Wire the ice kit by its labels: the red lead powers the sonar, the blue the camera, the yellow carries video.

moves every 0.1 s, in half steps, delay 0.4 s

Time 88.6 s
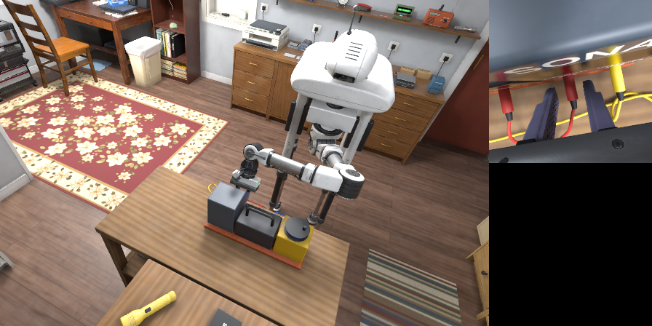C543 R514722427483591461408500540030e607669413

R523432558e494466514
R522440552e492468515
R518454538
R511470526
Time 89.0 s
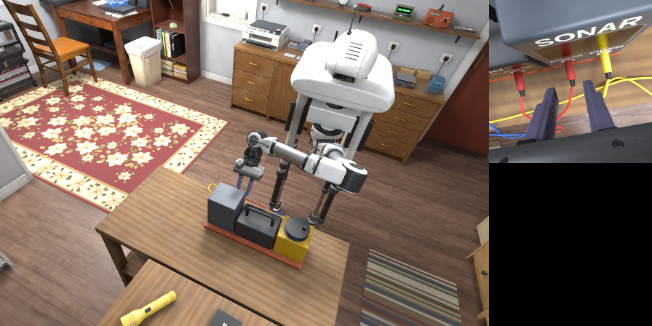C543 R517710434482590461408499540030e608663415

R505484513
hold
hold
hold
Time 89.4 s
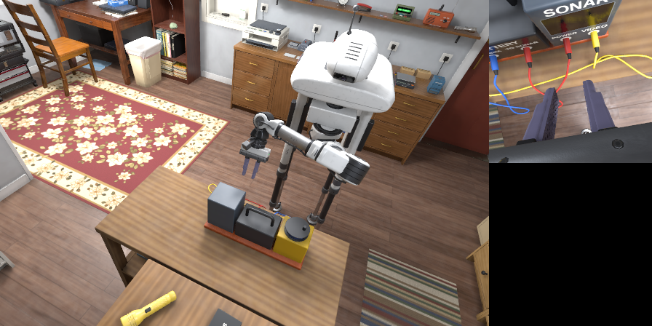C543 R522698445482590461409500540030e607656418

hold
hold
hold
hold
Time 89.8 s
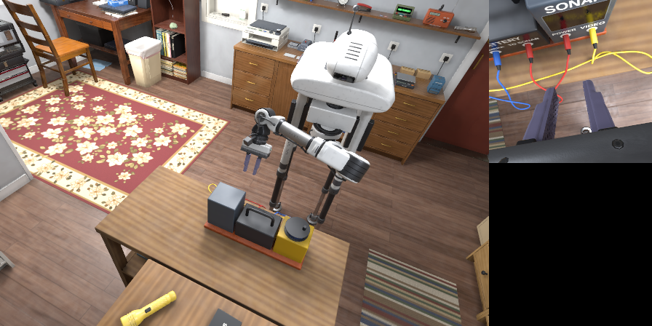C543 R522696446482591461409500540030e607655419

hold
hold
hold
hold
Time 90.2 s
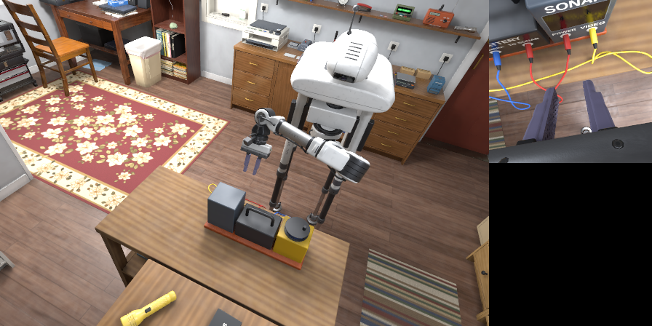C543 R522696446483591461409500540030e607655419

hold
hold
hold
hold
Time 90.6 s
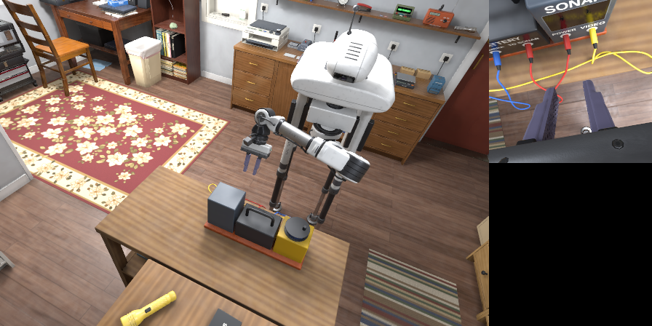C543 R522696446483591461409500540030e607655419

done
